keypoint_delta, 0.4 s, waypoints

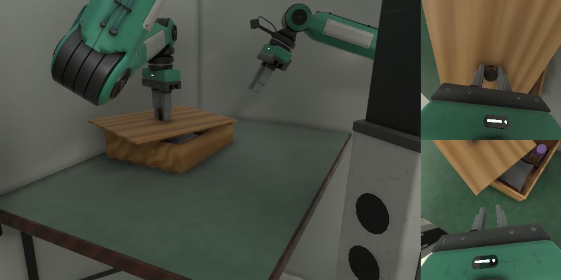R 126 173 1010, -49 86 -9, -20 -1 98, 24. L -125 237 945, 1 100 0, -66 1 75, 29. Base. Camera 371, 0 31 95, 100 -1 0

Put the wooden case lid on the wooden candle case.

R500500500 L516500566515500475484500525 B500500500
